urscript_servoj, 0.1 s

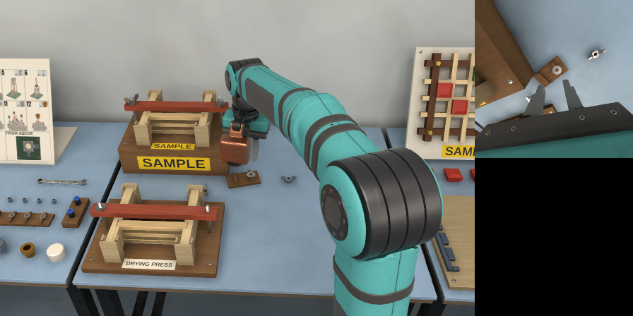R joints -12 6 100 1 74 -149, 692 136 95, -1 1 -100, -33 -95 -1, 36. Camera -200 213 802, 78 -5 -63, -8 -100 -2
servoj([-0.2100, 0.0987, 1.7479, 0.0099, 1.2964, -2.6026])
rq_move(172)

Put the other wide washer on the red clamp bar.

servoj([-0.1906, 0.1131, 1.7794, -0.0026, 1.2485, -2.6098])
